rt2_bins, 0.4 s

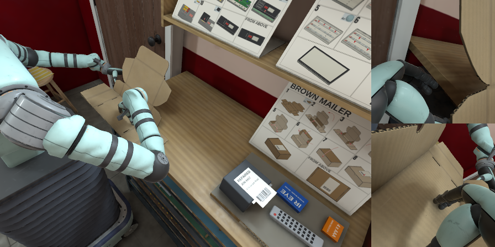R 356 -35 863, 6 2 -100, 5 100 2, 81, tips 13 -9 102, 18 89 104, 4 90 105. L 484 178 875, -19 -89 -42, -98 21 1, 50, tips 12 -8 104, 18 -70 106, 3 -71 106. Base. Camera 46 -661 1536, 52 45 -72, 71 -70 7

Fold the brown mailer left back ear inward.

0 128 128 128 128 128 128 29 128 128 128 128 128 128 127 128 128 112 123 134 127 148 126 97 128 128 128 128 128 128 128 128 128 128 128 128
